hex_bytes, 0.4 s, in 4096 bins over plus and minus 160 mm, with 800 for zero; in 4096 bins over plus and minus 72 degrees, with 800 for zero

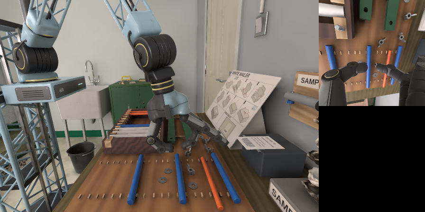R 43 253 432, 19 98 0, 98 -19 -3, 20, tips 0 -23 158, 30 123 159, 0 21 160, -30 125 157. Camera 322, -1 27 96, 100 5 0

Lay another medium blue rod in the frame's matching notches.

7F380A8148038037FDDDA800800800800800800800800800800800800
